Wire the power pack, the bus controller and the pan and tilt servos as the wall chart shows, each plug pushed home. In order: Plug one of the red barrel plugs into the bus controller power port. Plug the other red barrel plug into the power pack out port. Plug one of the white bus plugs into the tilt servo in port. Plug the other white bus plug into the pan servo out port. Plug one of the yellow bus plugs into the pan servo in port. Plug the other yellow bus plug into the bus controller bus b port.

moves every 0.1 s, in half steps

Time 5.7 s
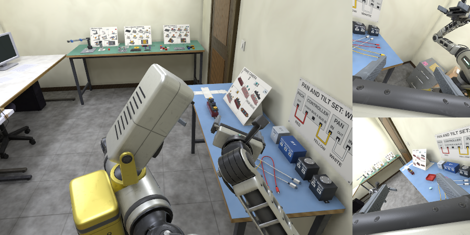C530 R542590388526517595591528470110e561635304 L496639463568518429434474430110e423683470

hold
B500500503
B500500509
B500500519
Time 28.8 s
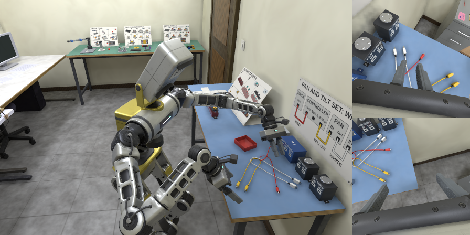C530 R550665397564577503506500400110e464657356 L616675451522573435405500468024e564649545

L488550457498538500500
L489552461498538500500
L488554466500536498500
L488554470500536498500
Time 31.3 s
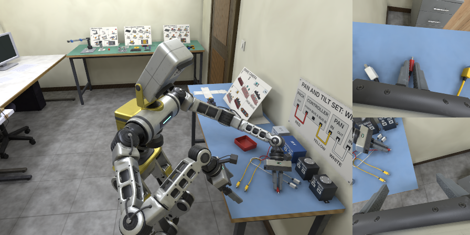C530 R550665397564577503506500400110e464657356 L610704429490572432401500514011e564660517

hold
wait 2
L500486500
L500468502500498500500
L501448508500490500500
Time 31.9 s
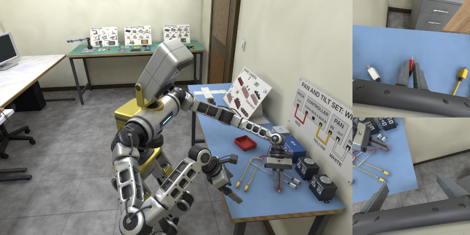C530 R550665396564577504506500400110e464657356 L610699429491573432401500512011e565659518

L503434516500480500500
L505426528500470500500
L505428540500464500500
L505436552500462500500
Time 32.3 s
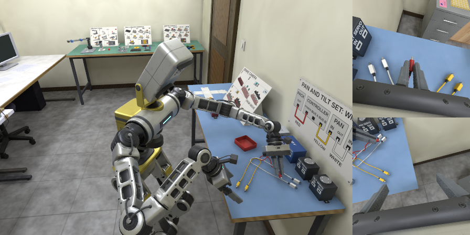C530 R550665397564577504506500400110e464657356 L611684436508573432401500489011e566654530

L505444562498462500500
L505454572498460500500
L506462578500460500500
L507470582500460502500
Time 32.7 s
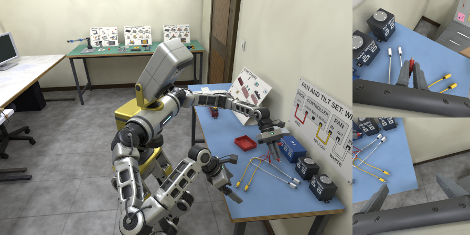C530 R550665397564577504506500400110e464657356 L612675451527572436408501461011e564649547

L507476584500460502500
L508482588500460502500
L508488590500462500500
L508494590500462500500
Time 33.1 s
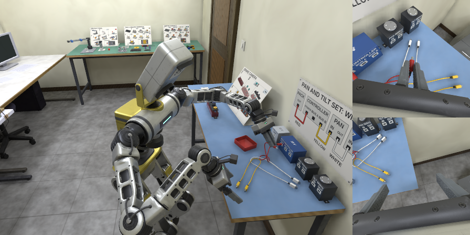C530 R550665397564577504506500400110e464657356 L613672468542572445421500439011e558646561

L508498590500460500500
L510502590500460502500
L510508592500460502500
L512512591500460500500
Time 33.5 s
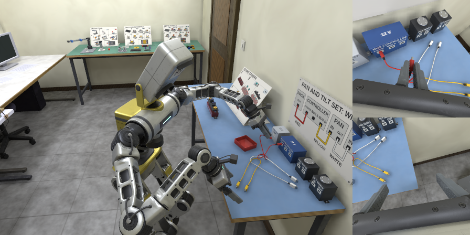C530 R550665397564577504506500400110e464657356 L616672490557572462445499416011e550642572

L514516589502460500500
L517524586502460500500
L519530586500460500500
L523538581500460500500
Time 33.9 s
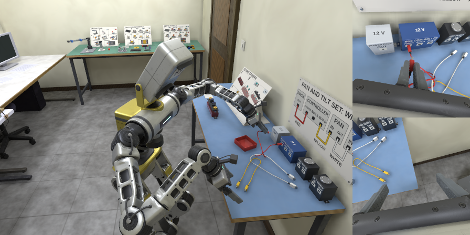C530 R550665397564577504506500400110e464657356 L619678508566572480472500404011e544639579

L526544575500460500500
L530554564500462500500
L532558551500462500500
L529554537502468500500
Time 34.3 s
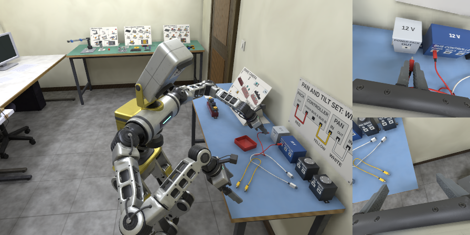C530 R550665397564577503506500400110e464657356 L626689521569572499500499400011e543642579

L523542526502476500500
L513524514500486500500
hold
hold
hold
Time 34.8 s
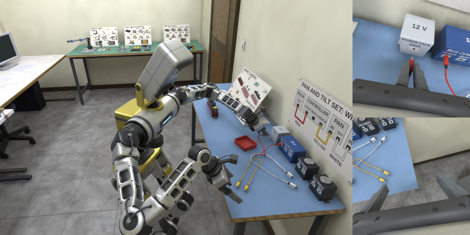C530 R550665397564577503506500400110e464657356 L628693524569572506508500400011e545645576

hold
L510502500e505498495
L518506501e510498490
L523508502
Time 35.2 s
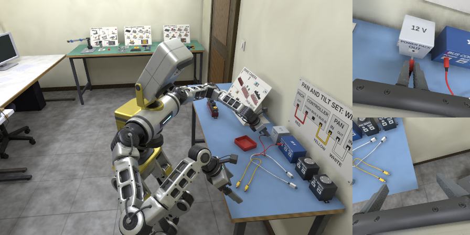C530 R550665397564577503506500400110e464657356 L630694524569573506508500400011e546645575

L523506502
L523502502
L518500501
L516498501
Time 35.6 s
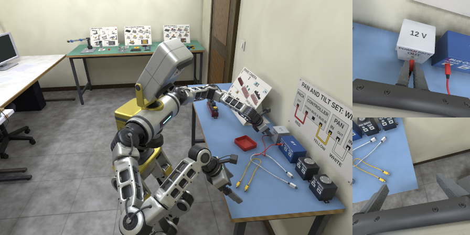C530 R550665397564577503506500400110e464657356 L634695524569573506508500400011e548646574

L514498501
L518498501
L520498500
L521500502
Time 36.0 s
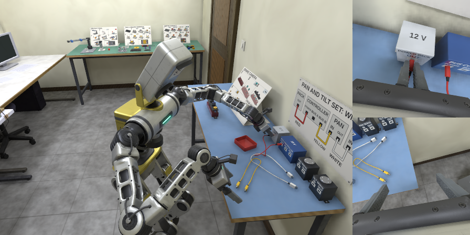C530 R550665397564577503506500400110e464657356 L636695524567574506508500400011e549646572

L523500502
hold
hold
hold
L508500501500500498500
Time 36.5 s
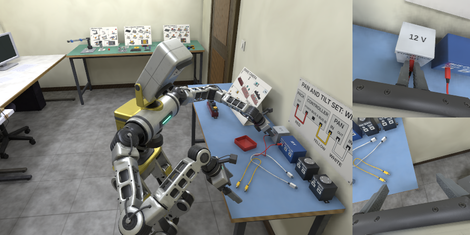C530 R550665397564577503506500400110e464657356 L637695524567574506508500400011e549647572

L502500502500500500513
L500500500
hold
hold
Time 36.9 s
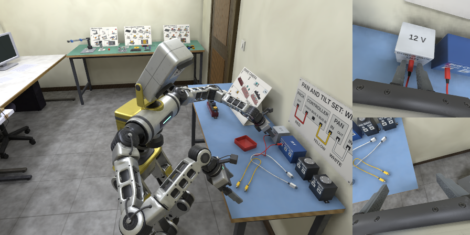C530 R550665396564577503506500400110e464657356 L637695524567574506508500400024e549646572

R498498498 L498498500
R486490492 L492490499
R472482483 L481478497500502500500
R466478478 L470464493500506500500
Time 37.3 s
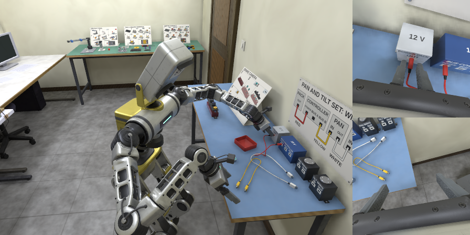C530 R548663395564577503506500400110e461655355 L635693524567574505508500400024e548645573

R468478479 L465454484500514500500
R479486487 L468450469500524502500
L473450454501532504500
L482460436501536504500
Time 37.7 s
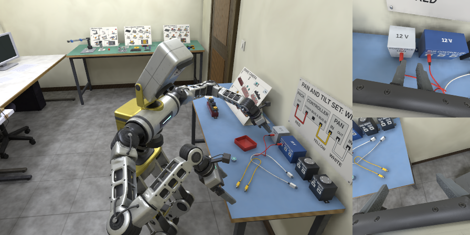C530 R543660392564577504506500400110e457653353 L628681516566575493488500401024e546641577

L489470425500538502500
L495482418498540502500
L501490414500540502500
L505498414500540502500
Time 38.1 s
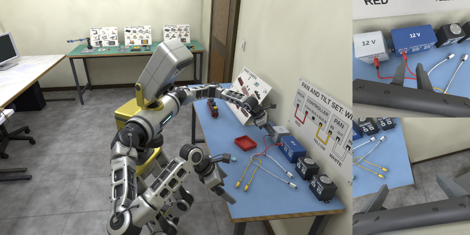C530 R543660392564577503506500400110e457653353 L627678498560576474460500408024e550643572

L505502414500540502500
L506508418501538504500
L508512417500538502500
L510518419502540502500
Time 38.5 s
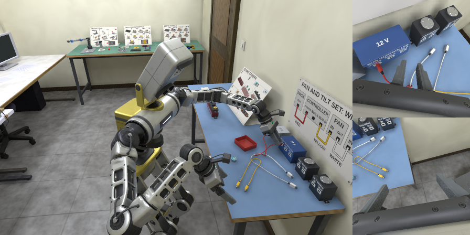C530 R543660392564577503506500400110e457653353 L628680481549577459436500423024e557647561

L510520421502540502500
L510524421502540502500
L511530425502540500500
L512536429502538500500
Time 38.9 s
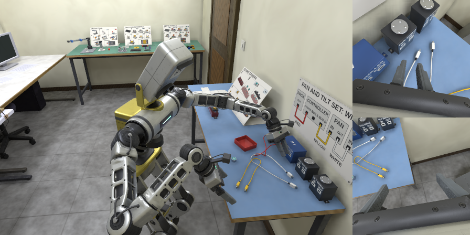C530 R543660392564577503506500400110e457653353 L631686464534578448416500445024e563650548

L511542435502536502500
L509538448502532502500
L507530462500526500500
L505516481500514498500
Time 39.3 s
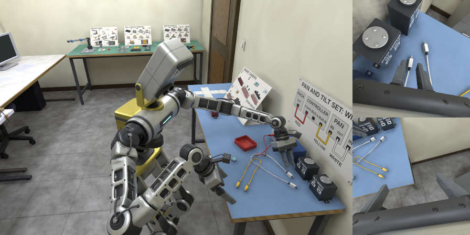C530 R543660392564577503506500400110e457653353 L633693454521579443406499465024e566652533

L501506494
hold
hold
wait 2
L503510493
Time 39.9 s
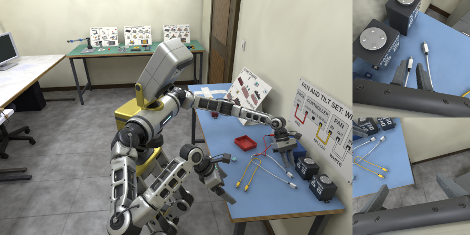C530 R543660392564577504506500400110e457653353 L633693454522579443406500465024e566653532

L505520485
L508530476500498500500
L509534472
L510534474
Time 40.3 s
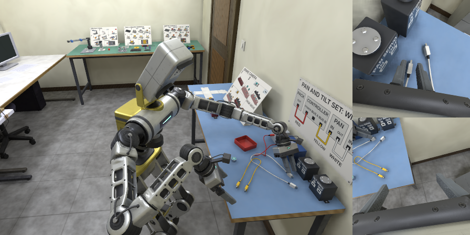C530 R543660392564577503506500400110e457653353 L634699449522579443407500464024e566654526

L508530478
L505522485
L504514489
hold
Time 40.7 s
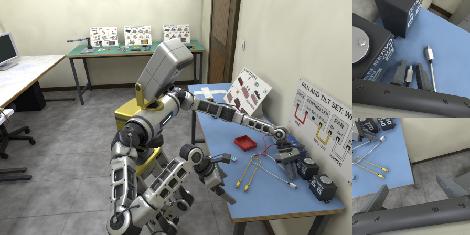C530 R543660392564577503506500400110e457653353 L635704446522579443407500464024e566656520

hold
hold
L500500500500500500476
hold
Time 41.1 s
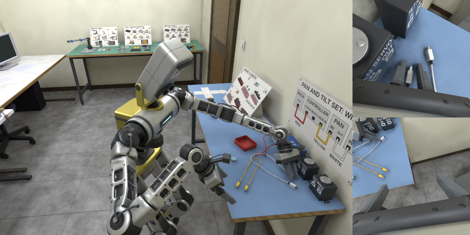C530 R543660392564577503506500400110e457653353 L636704445522579443407500464024e566655520

hold
hold
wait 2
R508498509508504501460 L500486500500498502500
R516494522514508501460 L498470500
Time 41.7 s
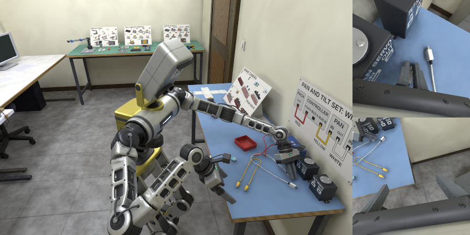C530 R544660392564577504505502400093e457653353 L635703445522579443407500464010e566655520

R522490533520514500460 L493450497497494507500
R527488540524516500460 L489438494494488511500
R530490543528518499460 L477426488491480518500
R532490543528518497486 L466426482490476522500
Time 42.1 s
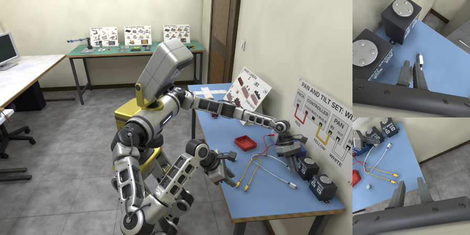C530 R549657400565575511493519402029e467656356 L633691444521579442411491456010e567651524

R534490543528518497500 L455432476486474525500
R536490540528518495500 L446438471484474525500
R536492540528518495500 L439446468484474523500
R536492540528518495500 L437448465483474521500
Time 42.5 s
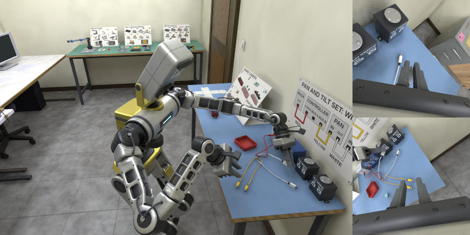C530 R557655409569571517482539410024e475659361 L622677438519576437424471442010e568649529

R538492540527518493500 L434454463482474522500
R540496540527518491500 L432458461480474522500
R539498536527518491500 L430462462479474520500
R541500533527518491500 L430464462479472518500e498502511
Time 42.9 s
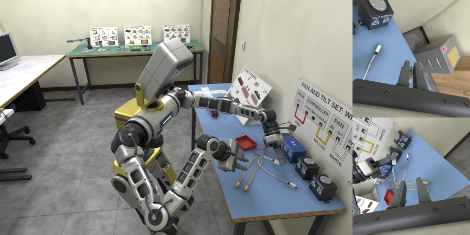C530 R564654417574564520474555421024e482664367 L609669431521570432439455435010e567650531

R542504531525518490500 L430466462479474518500
R543508527524518488500 L432468461478476516500
R538508520521516490500 L443476466480478514500
R529506513515512491500 L457484475483482509500
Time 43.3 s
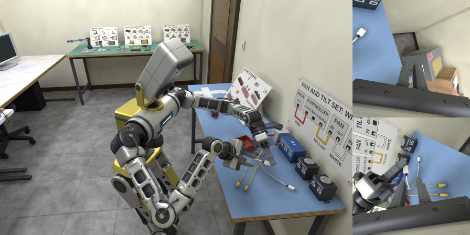C530 R574656423582554521468572438024e485670374 L594661422527561426460437434010e567651531

R516504507507506495500 L477492486491490506500
L491496496
hold
hold
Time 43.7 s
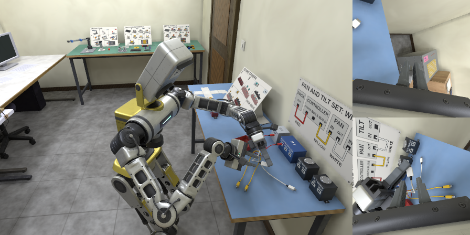C530 R576656424583551520469574441024e486672376 L591660421529559424465433434010e566652530

hold
hold
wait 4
R511506504
R521512506
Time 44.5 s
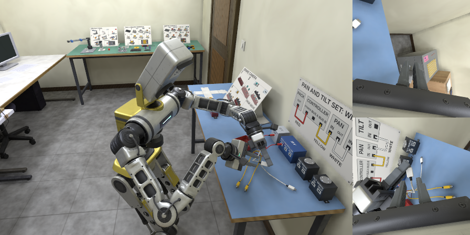C530 R577657425583551520469574441024e486672376 L591660421529559425465433434010e566652530

R530518509
R530518509500498498500
R524514508
R517510505
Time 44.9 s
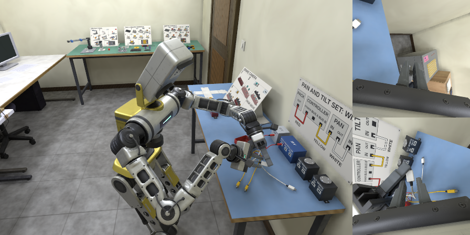C530 R582660426583551521470575441024e488673379 L591660421529559425465433434010e566652530

hold
hold
R500500500
R500500500500500500476
hold
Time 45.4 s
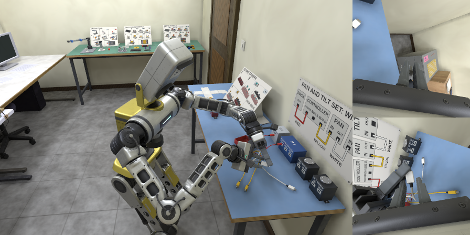C530 R583661426584551521470575441024e489673380 L591660421529559424465433434010e566652530

hold
hold
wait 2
L500500500500500500514
hold
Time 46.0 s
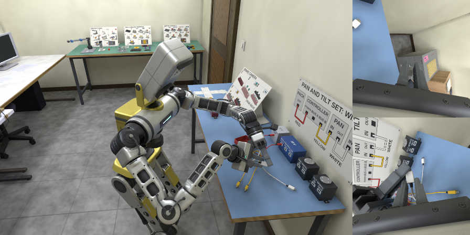C530 R583661426583551521470575441016e489673380 L591660421529559424465433434011e566652530

hold
hold
L499496504
L494490513
L493480528502500498500
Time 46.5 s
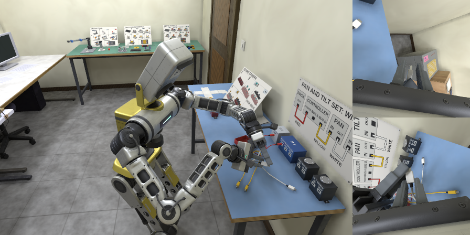C530 R583661426583551521470575441016e489673380 L590659422529559425465433434024e566652531

L493474542505502495500
L503484552513504492505
L520504555518506487500
L537530550523508484500
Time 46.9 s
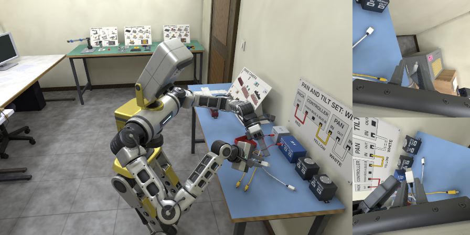C530 R583661426583551521470575441016e489673380 L591656432531563429459441430029e566648538

L548554542527508481500
L554570531527508479500
L557576522526510477500
L557578514526510475500
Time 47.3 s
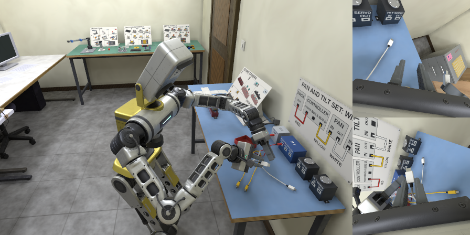C530 R583661426583551521470574441016e489673379 L602670439537570439447463424029e565649541

L556578508524510475500
L556576504524510475500
L554574496524510473500
L549566491520510476500
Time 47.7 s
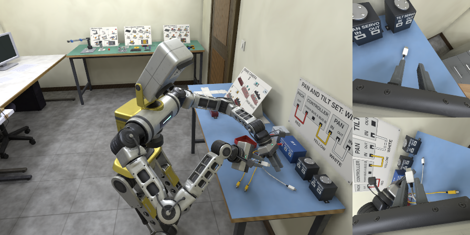C530 R583661426583551521470574441016e489673380 L614686440546573449436488424029e565653536

L539554489515508481500e503508471
L527534491510506486500
hold
L502502498
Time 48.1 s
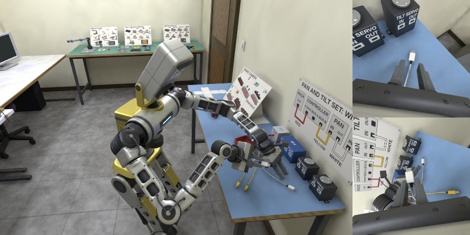C530 R583661426583551521470575441016e489673380 L620694438551572453432500427029e566654532

hold
hold
L505508493
L512518486
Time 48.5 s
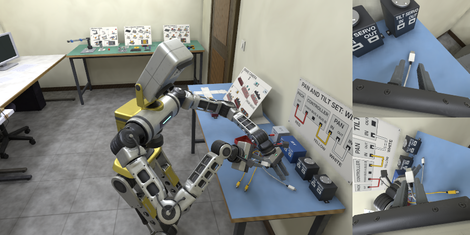C530 R583661426583551521470575441016e489673380 L621695437551572453432500427029e566654531

L517528481
L520532478
L521530480
L517526483
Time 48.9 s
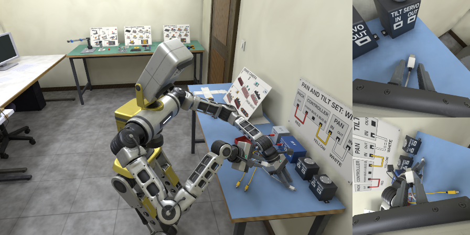C530 R583661426583551521470574441016e489673380 L625701433551572453432500427029e565656525

L512520488
L509512492
L504506497
hold
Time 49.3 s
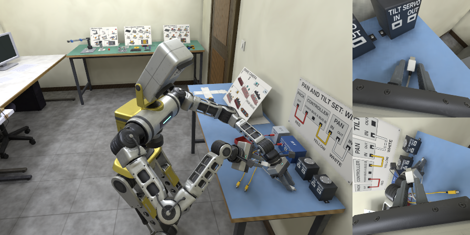C530 R583661426583551521470575441016e489673380 L627704432551572453432500427029e565657521

L500500498
L500500500500500500471
hold
L500500500
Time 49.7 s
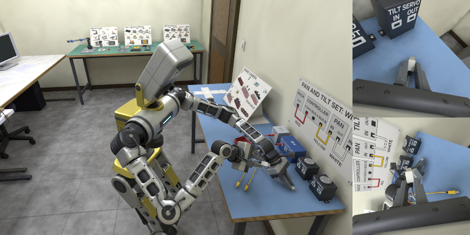C530 R583661426583551521470575441016e489673380 L627704432551572453432500427016e565658521

hold
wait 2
R486506499498496502500 L500486500
R469512499494490503500 L498470500500498500500
R451518499491484504500 L495452505500496500500
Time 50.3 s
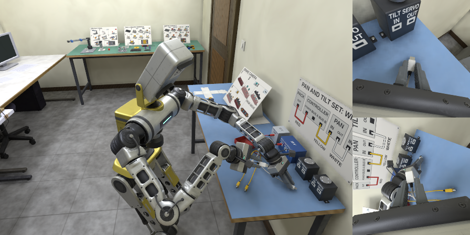C530 R580662426582552523471573438016e487673378 L627701432551572453432500426016e566656522

R439522499489480504500 L488440512500492500500
R435522499489478504500 L477434520500486500500
R437522499489478506500 L465434529500484500500
R447520499491482506500 L456442536500482500500
